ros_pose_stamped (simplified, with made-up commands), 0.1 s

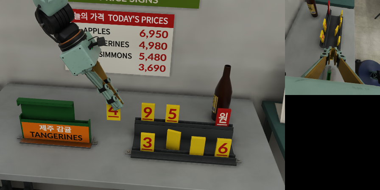R 760 -151 181, 2 -53 -85, -100 -1 -2, 9. Camera -213 -292 774, 87 5 -50, 7 -100 3
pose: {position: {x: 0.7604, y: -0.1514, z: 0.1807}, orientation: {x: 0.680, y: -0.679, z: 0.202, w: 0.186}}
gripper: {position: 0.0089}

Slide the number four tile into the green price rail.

pose: {position: {x: 0.7599, y: -0.1131, z: 0.1777}, orientation: {x: 0.681, y: -0.681, z: 0.195, w: 0.185}}
gripper: {position: 0.0000}
